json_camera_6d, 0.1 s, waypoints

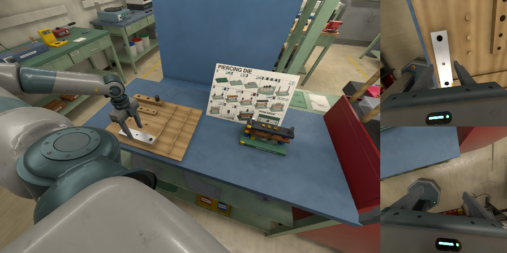R 469 254 315, 0 66 75, 74 50 -44, 128. L -277 24 736, 4 68 73, 39 -69 61, 66. Base. Head 42 48. Camera 638, 0 -66 -75
{"right": {"position": [0.469, 0.254, 0.315], "rotation": [0.670, -0.555, 0.493, 0.742, 0.501, -0.445], "gripper": 0.128}, "left": {"position": [-0.277, 0.024, 0.736], "rotation": [-0.921, -0.256, 0.293, 0.386, -0.689, 0.613], "gripper": 0.066}, "base": [0.000, 0.000, 0.000], "head": [0.734, 0.844]}

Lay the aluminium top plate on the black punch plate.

{"right": {"position": [0.469, 0.255, 0.315], "rotation": [0.670, -0.556, 0.492, 0.742, 0.502, -0.444], "gripper": 0.128}, "left": {"position": [-0.276, 0.045, 0.760], "rotation": [-0.922, -0.256, 0.292, 0.386, -0.689, 0.613], "gripper": 0.066}, "base": [0.000, 0.000, 0.001], "head": [0.734, 0.844]}
